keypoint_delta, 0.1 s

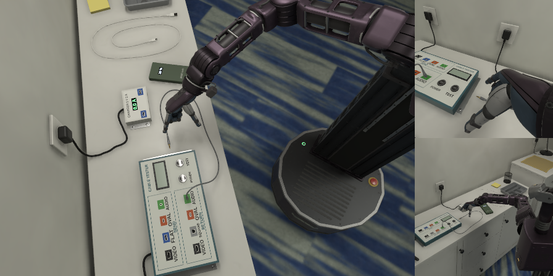R -73 792 373, 10 86 -49, -98 0 -21, 61, tips 13 -11 103, 13 89 104, 5 37 63, -8 33 56, -18 32 51. Camera 1681, 0 92 39, 100 0 0

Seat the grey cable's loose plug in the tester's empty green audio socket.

R501500499t500500500i500500500m500500500r500500500l500500500
